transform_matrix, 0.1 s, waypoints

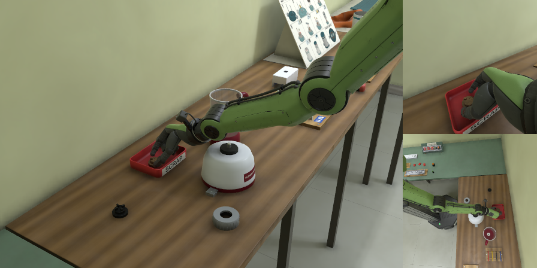R 645 -345 24, 55 34 -77, 52 -85 0, 25, tips 15 19 125, 15 75 126, 6 43 73, -10 40 65. Base. Camera 219 592 656, 27 -83 -48, -95 -30 0
matrix: 0.653 0.521 0.550 0.645 0.399 -0.854 0.335 -0.345 0.644 0.000 -0.765 0.024; gripper: 0.025; thumb: 0.015 0.019 0.125; index: 0.015 0.075 0.126; middle: 0.006 0.043 0.073; ring: -0.010 0.040 0.065
base: 0.000 0.000 0.000

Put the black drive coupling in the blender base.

matrix: 0.661 0.518 0.543 0.643 0.393 -0.856 0.337 -0.345 0.639 -0.009 -0.769 0.051; gripper: 0.036; thumb: 0.015 0.011 0.125; index: 0.015 0.082 0.126; middle: 0.006 0.044 0.072; ring: -0.010 0.040 0.066
